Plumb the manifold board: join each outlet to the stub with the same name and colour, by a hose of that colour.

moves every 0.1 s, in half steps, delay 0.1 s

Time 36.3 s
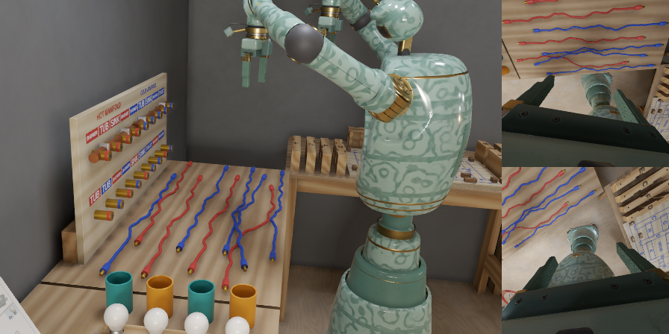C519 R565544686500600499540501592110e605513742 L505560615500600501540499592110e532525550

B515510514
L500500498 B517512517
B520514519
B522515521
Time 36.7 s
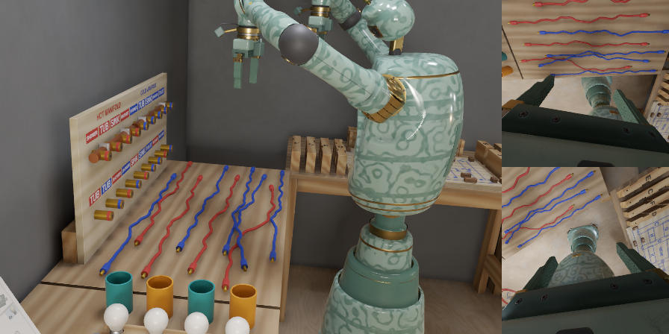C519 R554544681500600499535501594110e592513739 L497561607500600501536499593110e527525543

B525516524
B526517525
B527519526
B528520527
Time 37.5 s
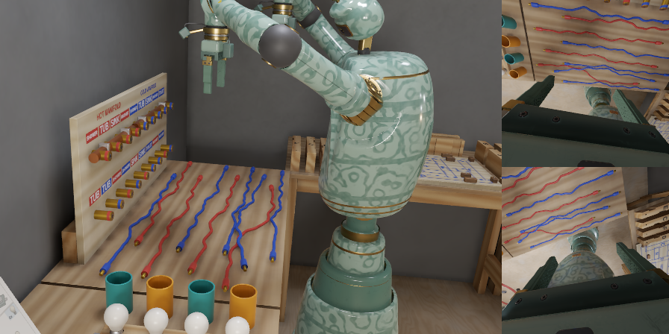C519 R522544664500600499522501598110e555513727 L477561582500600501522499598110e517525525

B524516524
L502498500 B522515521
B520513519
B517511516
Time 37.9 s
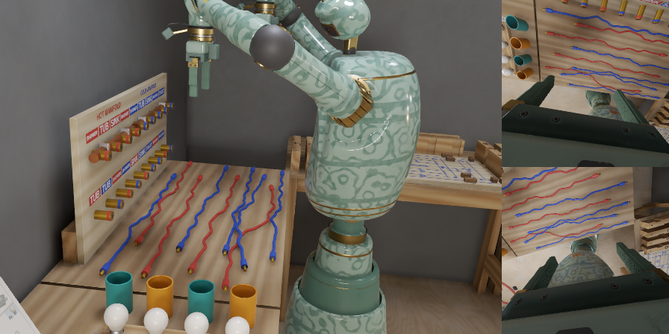C519 R507544653500600499514501599110e532513718 L468561568500600501515499599110e511525512

B514509513
B510507510
B507505507
hold
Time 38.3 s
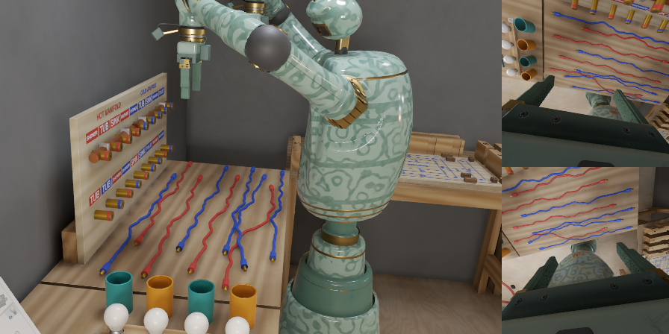C519 R501544648500600499511501599110e524513713 L464561562500600501512499599110e509525508

hold
hold
hold
hold
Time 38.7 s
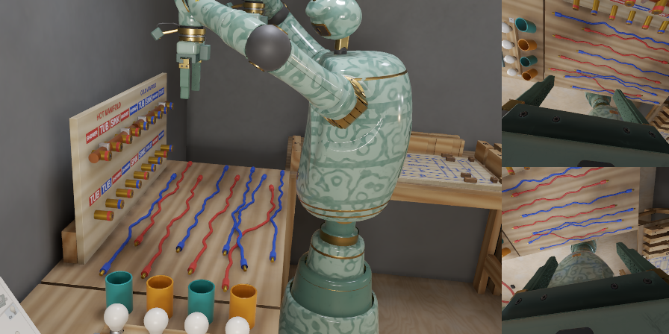C519 R501544648500600499511501599110e524513713 L464560562500600501512499599110e509525507

hold
hold
hold
R502496500 L502496500e506488501
R504482500e512478499 L502482500e514464505
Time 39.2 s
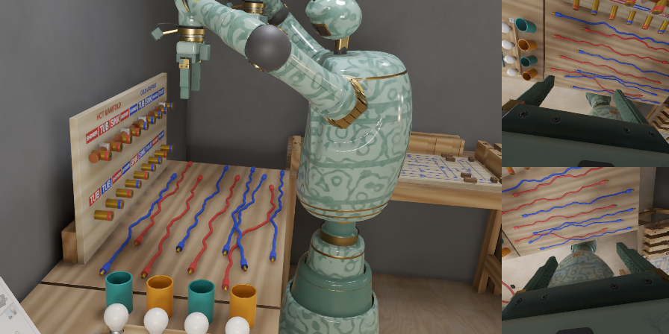C519 R501544648500600499511501599110e524513713 L464561562500600501512499599110e510524508

R504466500e520456498 L504464500e519446506
R504454500e522446496 L506452501e517440507
R504454500e518448496 L504452500e513442507
R500462500e512456499 L498464500e509450505
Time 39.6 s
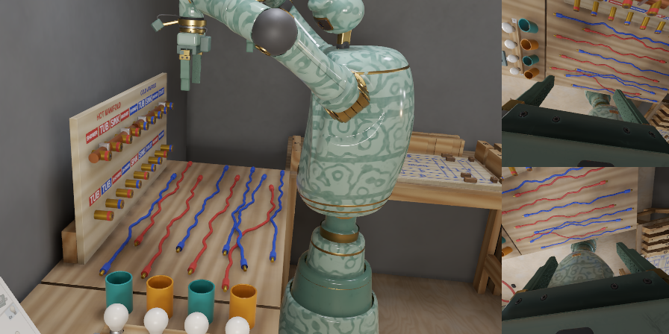C519 R502537648500600499511501599110e528503712 L465553562499600501512499599110e513512509

R496480500e506472499 L496482500e504468504
Le502488502
hold
R500498500
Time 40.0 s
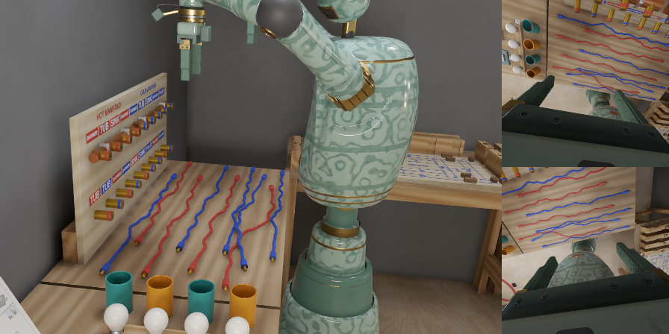C519 R501533648500600499511501599110e529499712 L464550562500600501512499599110e514508510

hold
R502498500500500500481 L502498500500500500482
R494508505494510497500 L500512500
R485526509483526491463 L496534500500500500472
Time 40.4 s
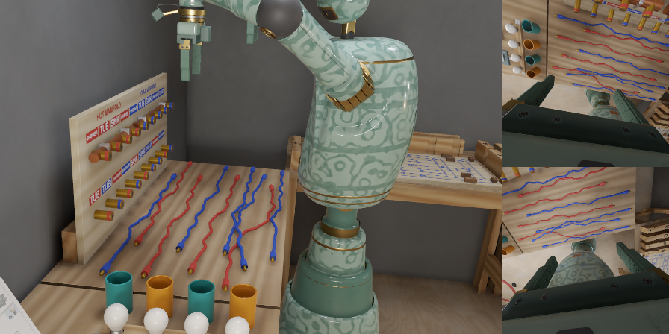C519 R501533648500600499512501599093e528500713 L464550562500600501512499599092e514509510

R471548517470546483500 L494562503
R462564520459564474481 L492584505502502500482
R462572522455576468500 L490598505504502502500
R468570519454582462480 L490604505504502502482
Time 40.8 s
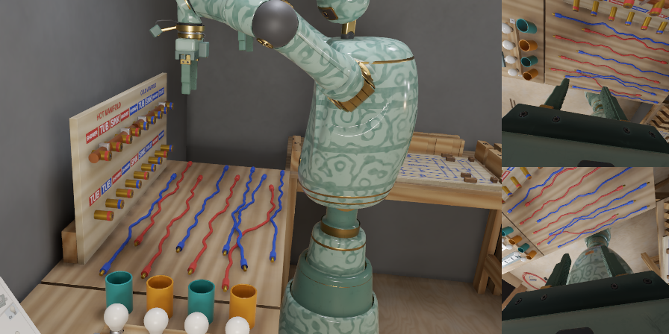C519 R494544651510596474548518586052e525519726 L463564562500600501512499599055e510517507

R473564516458582458500 L492604505504502504500
R475558516462580453500 L494602505506500503500
R476554518463578451500 L492602503509500505500
R476550520463578449500e557566549 L492604503511502507500
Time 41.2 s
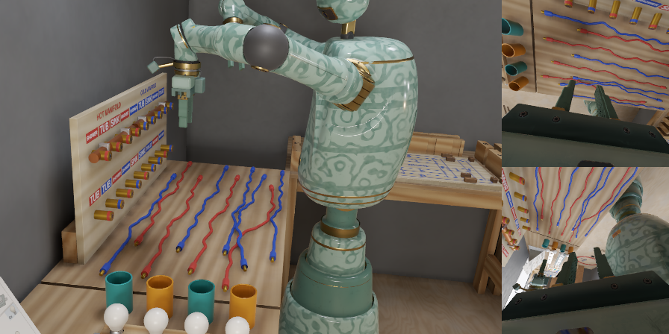C519 R488558656512579440592514537032e532539739 L461586563498600505513495599037e507529503

R477550516465576445500 L492604505511502509500
R479550508465574441500 L493602507513502511500
R479556490464568437500 L491602507517502512500
R479562466462562431500 L489602507520500516500
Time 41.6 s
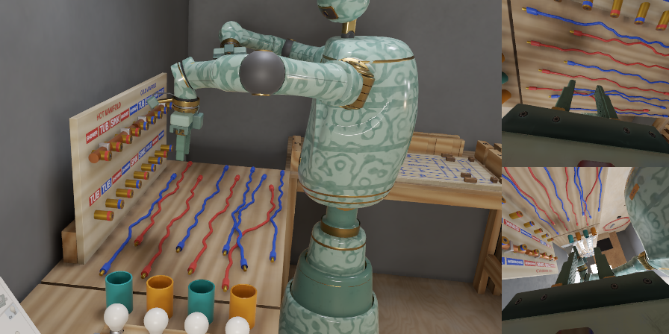C519 R484568659502560420598483490032e541548745 L459606564493599512514489598037e507539501

R480566452459558427500 L489600507524500520500
R484566451461556427500 L489596507528500526500
R486568459463554425500 L489586507531496531500
R489570467463552423500 L489570507531494533500
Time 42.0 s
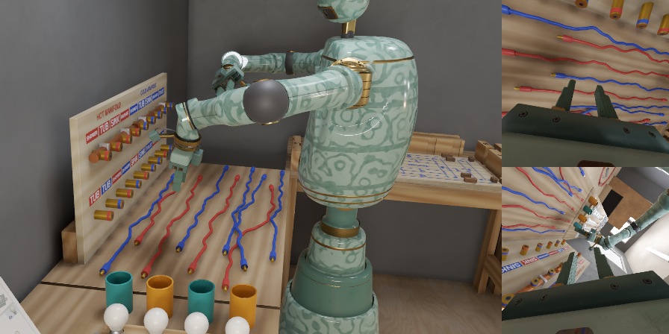C519 R479584650487535407558427464032e544562745 L456629566478592531518473595037e513556496

R490572475463552423500 L491550507529492533500
R492576481465552423500 L492532505527492532500
R499580486467552421500 L494518505523490528500
R505584491467552421500 L494508503518490524500
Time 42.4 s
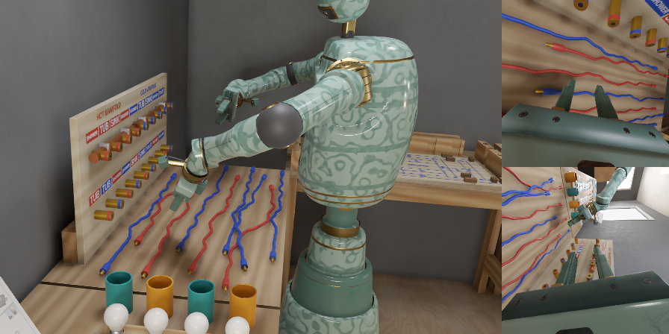C519 R477598645470523408505403474032e546570744 L454639568459579545520460589037e518563492

R510586499467552423500 L496502502514488521500
R513588507469552424500 L496500500512488519500
R500576520470554430500 L496498498510488517500
R477558538472560438500 L496498498507486515500
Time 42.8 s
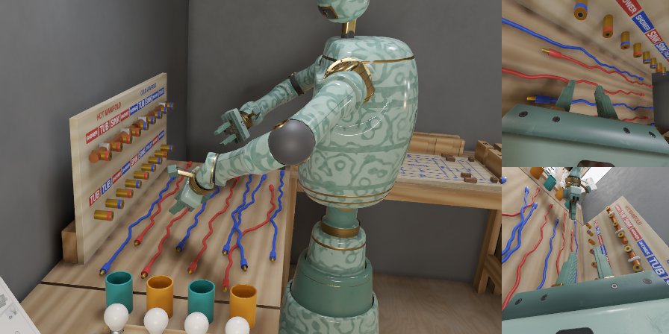C519 R479619645447526419442419513032e554582742 L453641568443565549519452586037e526572490

R459540556473562448500 L496496498505482516500
R450526565476562458500 L494496499504478518500
R450516567477560466500 L493496495502470518500e523546510
R458510564479554472500 L493496493500460518500
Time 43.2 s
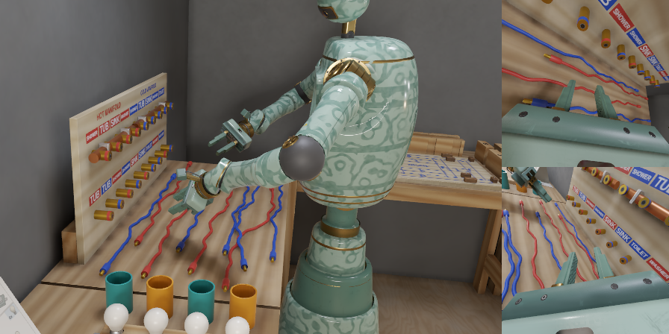C519 R472627655428534439432446550032e559587741 L453640568431558544514451586037e531579490

R467510559480548478500 L493494491495452516500
R473508555482544482500 L495496488491446511500
R478508548485538485500 L499498488490448505500
R484506542487532487500 L503500490490452501500e493560553
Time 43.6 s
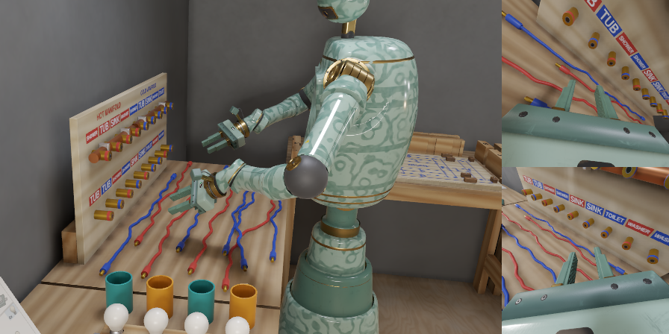C519 R465630669416541464450470581032e563593738 L451640565415551513486454588037e534594498

R490504527489524491500 L503500492492464499500e490544543
R495502514 L502500496496480498500
L500500498498492498500
R500498500500502500500
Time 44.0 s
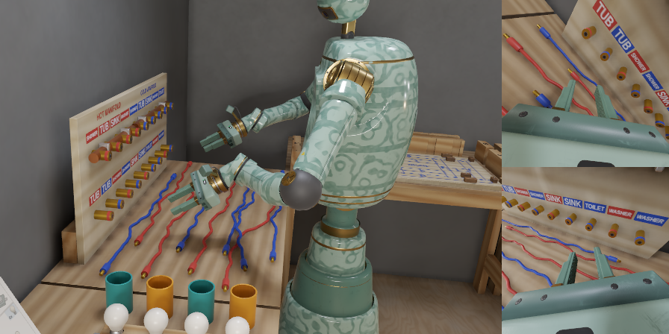C519 R463631674414544473461478589032e564595737 L452640563414551493468458585037e533600504

hold
R500498500500500500500
hold
hold
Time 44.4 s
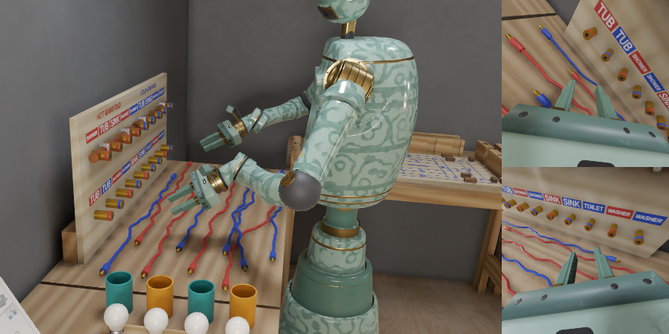C519 R463631675414544474461478589032e564595737 L451640563415552492467459585037e532600504

R501498506498506500500 L502502500500496496500
R499496516496514498500 L504508500501488490500
R499494532489530495500 L508514497502474480500
R499490550483548491500 L516522495501460470500
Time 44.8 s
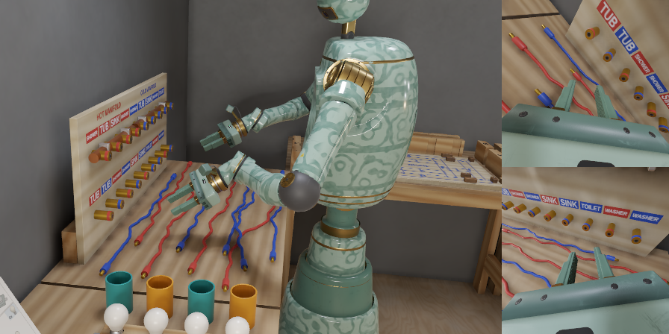C519 R463630677413544479468480592032e565597736 L452641563418556487460460582037e532604508

R500490566479562488500 L521530492502448460500
R501490576477572486500 L525532490504440451500e490560611
R503496582475576486500 L527530488504440451500e491552619
R507504582475578486500 L527526488502444456500e502548632
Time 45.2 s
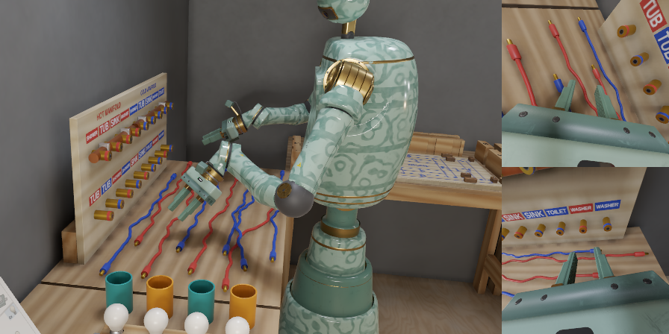C519 R463628691415551512511496599032e568607727 L456647561448577463423477559037e530615529

R513514577475578486500 L527524491501456464500e511540625
R519524575475578486500 L524518494500468474500e513526599
R523532572475578488500 L514510495499482486500e510512561
R526536568475578488500 Le507506532
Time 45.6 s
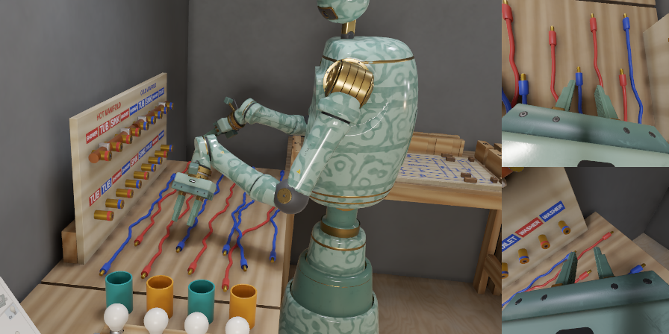C519 R467632707436563543562510578032e565618710 L461652560479586453406497535037e533621549

R532540559473578486500 L502500500500498500500
R535544549473578486500
R539550537475578486500
R544554524477574486500
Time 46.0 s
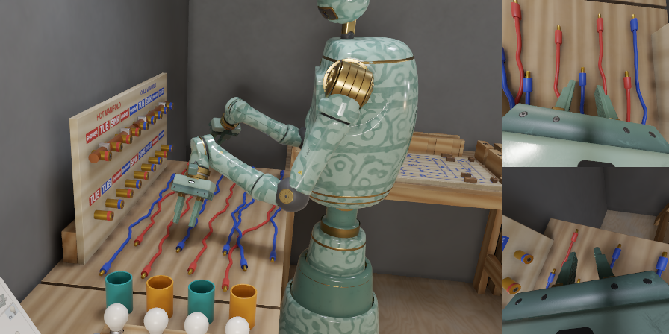C519 R473640717466576555592514538032e559623695 L461652559481586453406497533037e533622551

R543550514479562488500
R537540509483548491500
R525526506491530495500
R512514503496514498500
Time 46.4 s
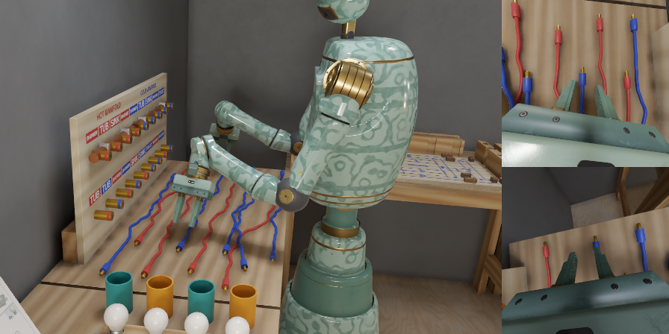C519 R482651720499586551599507489032e550623679 L461652559481586453406497533037e533621551

R504506500
R502500500500502500500
hold
hold
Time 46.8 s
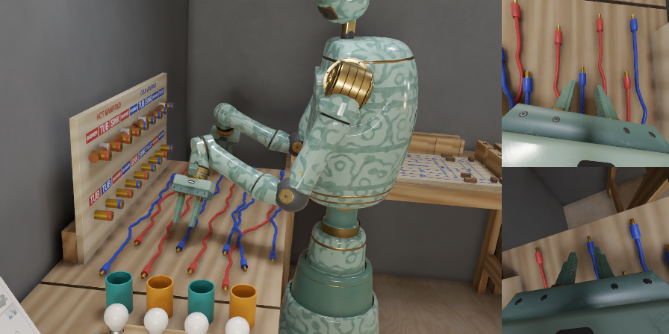C519 R483652720502587550599506486032e550623678 L461652559481586453406497533037e533621551

R500502500 L500502498
R502510502500498496500 L502510496500498498500
R506522503499498492500e501500512 L501520492500496496500e501500506
R507538505499498490500e506500518 L499536486500496496500e500500502
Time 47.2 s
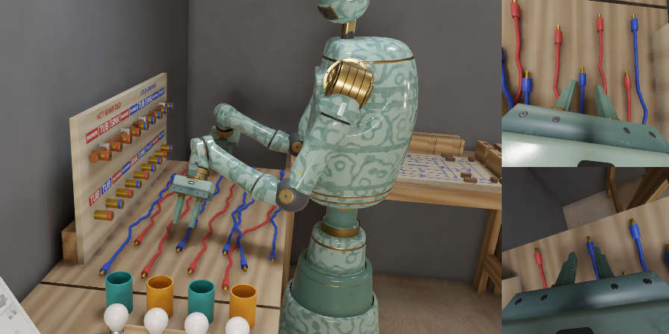C519 R483653720503587550599505486032e550623678 L461653559482586453406498533037e533621550

R509550507499500492500e510502521 L498548482500498496500
R509550507 L498546482
R505542508 L497536484
R503530508 L497526490
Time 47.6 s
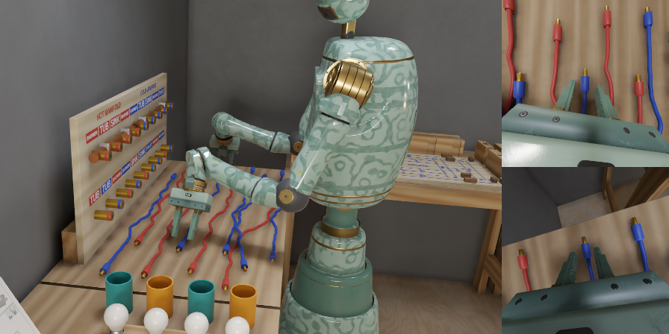C519 R485663722507586550599500486032e552623683 L461663555485586452405501531037e533621547

R503522508 L499520492
R503514506 L500512496
R500508502 L500506498
hold
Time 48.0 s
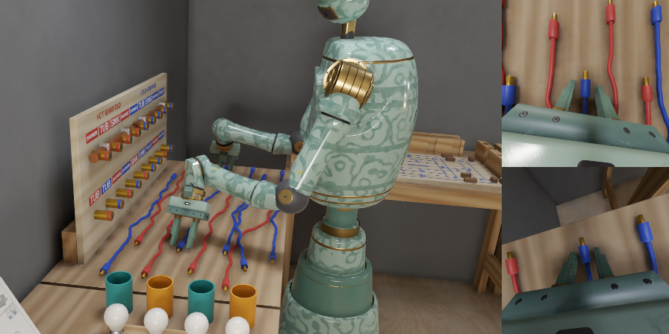C519 R486668724507587550599500486032e553623684 L460666554485587452405500531037e533621546

hold
R500498502500500500468 L502500500500500500463
hold
hold
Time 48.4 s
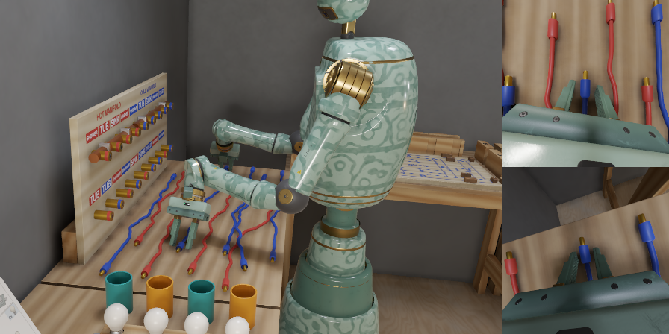C519 R485668724507587550599500486016e553623685 L460667554485587452405500531018e533621546

hold
hold
hold
R502490498500498504500 L500490502
R499478494501496508500 L500478504500502502500
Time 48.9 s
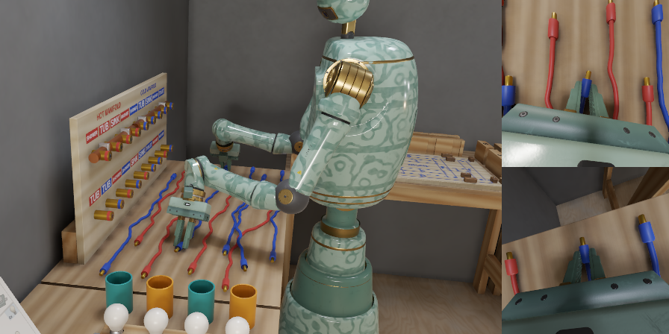C519 R485668724507587550599500486015e553623685 L460666554485586452405500531015e533621546

R495460486499492510500 L499460510502508504500
R492448475499484512500 L495448516502518504500e505500493
R486440451497472510500 L489440529504532504500e499496486
R477436428497462508500 L482442542504542504500e491494485
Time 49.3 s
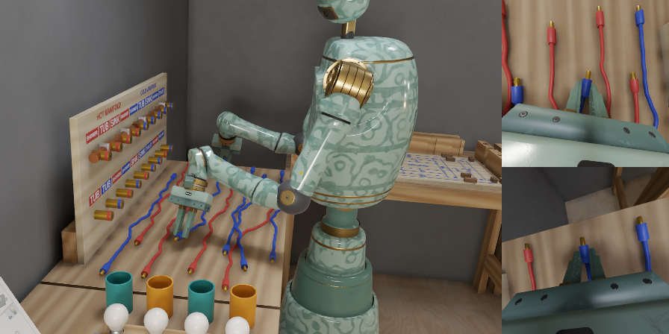C519 R484659720495587549600508495015e556624683 L459658557478587455408498540015e534621546

R471436406495456509500e506504475 L475448555504548504500e481490486
R468438392495454507500e497502472 L468454565506550501500e471486487
R466440387495454507500e489498467 L466458569506552501500
R466440387495454507500e483496463 L464460572506552503500
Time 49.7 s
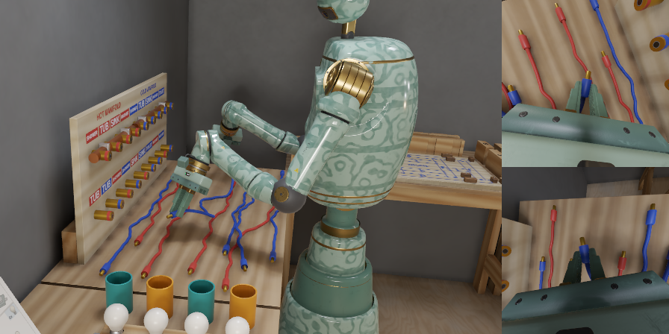C519 R476644697474588540594515530015e557625676 L453646571461588471431493572015e528618542

R464438387495454507500e477492464 L465462574506552503500
R462438391495454507500 L465462574506552503500
R456434396495454507500 L465464576506552503500
R455430398495452507500 L465466574506552503500
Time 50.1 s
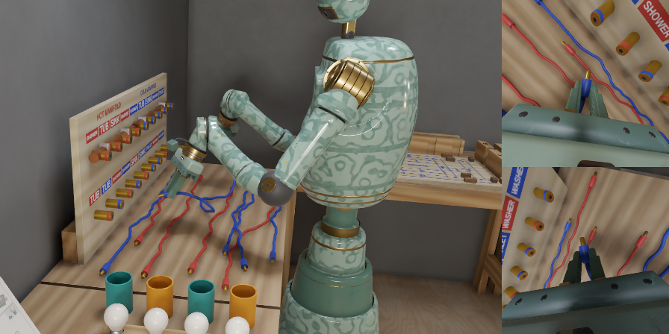C519 R468631674458587525578521559015e550622668 L446638586452587491463489592015e520613541

R451426398495452509500e445474469 L464474572508552503500
R449424400495454509500e439468473 L464488566508550501500
R449424402495454507500e433462488 L467510555506544501500
R449426400493452507500e431456494 L470524543504536502500
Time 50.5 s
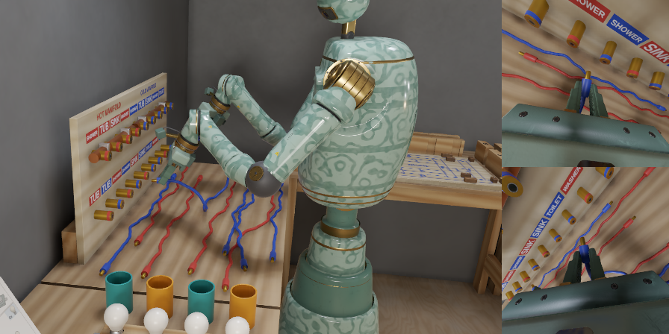C519 R456615653448586505553527581015e537616662 L438636600451586513498484599015e512607541

R447430398493452507500e430452500 L480532526504524502500
R447434398493454509500e429448511 L489530515502514502500
R447448406495458507500e435448516 L496522504
R451466420495464507500 L498510502
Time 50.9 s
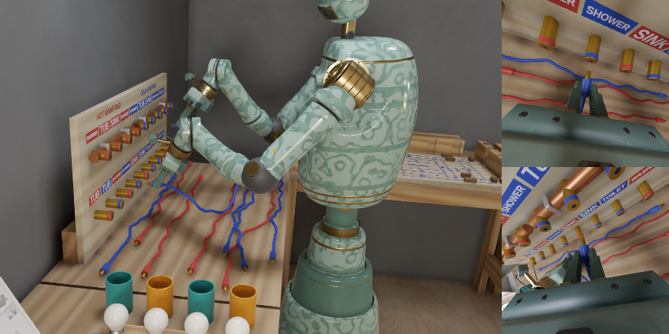C519 R445602632446583484522532592015e523605663 L435641604452585520510483598015e511606542

R459482444496474504500
R469496467496486502500
R481502486498494502500
R490504497
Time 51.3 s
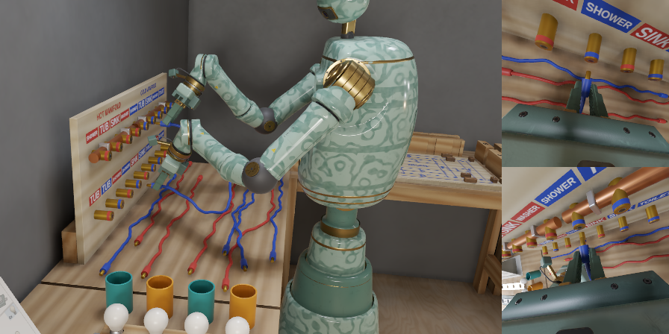C519 R438600623447581476509534594015e517599664 L435642604452585520510483598015e511607542

hold
R500502502
hold
hold
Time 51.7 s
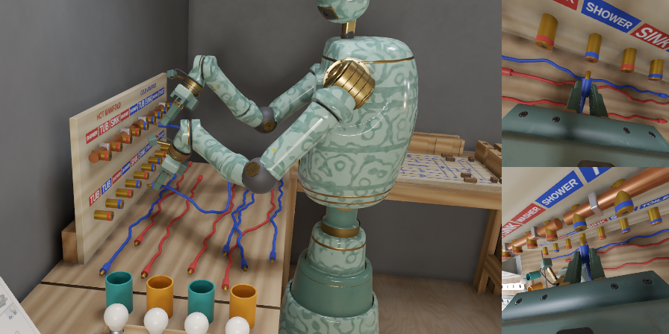C519 R437600624447581476509534594015e517599664 L435642604452586520510483598015e511607542

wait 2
R500500500 L498498500
R498502498 L494498501500500502500
R494504499 L490496501500500504500
R492504499 L488496501500500504500
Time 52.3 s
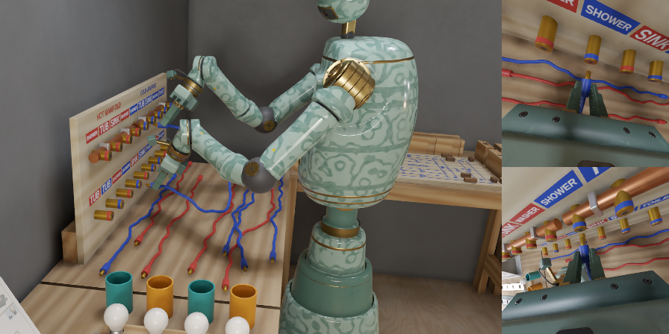C519 R437601623447581476509534594015e517599665 L434642604451585520510483598015e511606542

R492504499498502502500 L486498501
R490504499 L488500501502500502500
R486504499 L488500501
R484502501 L486500501
